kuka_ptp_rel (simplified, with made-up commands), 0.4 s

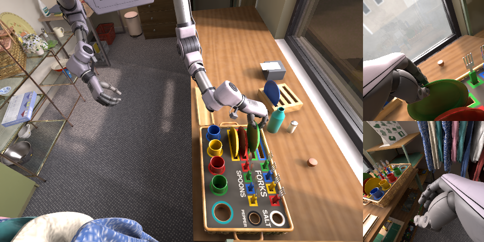R joints -59 3 139 40 -40 15, 177 -156 273, 9 72 -69, 96 -25 -14, 26, tips 15 26 125, 22 67 125, 5 67 125, -13 68 122, -33 68 109. L joints 12 0 67 -49 -63 88, 528 381 194, 16 15 -98, -35 -92 -20, 0, tips 15 -41 124, 21 -55 126, 5 -55 125, -12 -43 56, -28 -40 51. Torso joints 712. Base. Camera 913 -26 851, -63 14 -77, 32 94 -9

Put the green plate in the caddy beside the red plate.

R: GRIP(25.8)
L: PTP_REL {A1 0.57, A2 -0.06, A3 -5.46, A4 -2.11, A5 3.12, A6 4.28}
